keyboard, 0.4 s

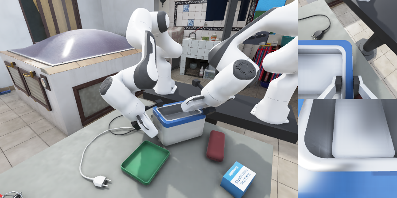R 9 424 550, 57 80 21, 35 0 -94, 29. L 215 356 590, -22 80 56, 93 0 36, 20. Camera 475, 0 46 89, 100 1 0

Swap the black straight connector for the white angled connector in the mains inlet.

R> d3 w1 x29 L> x20
